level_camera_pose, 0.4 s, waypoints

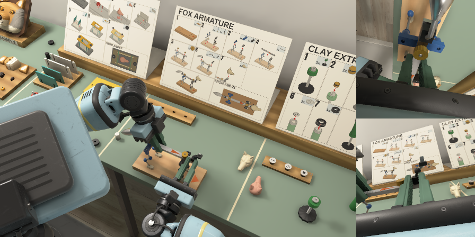R 15 854 558, 47 -21 86, 88 0 -48, 13. L -79 863 628, 30 94 -16, 47 0 88, 13. Base. Camera 991, -2 76 65, 100 3 0
R504714390547479586588500452013 L480716407530594484547500588013 B500500500

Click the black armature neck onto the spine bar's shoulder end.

R504712390546482587588501453000 L480716407529594485547500588009
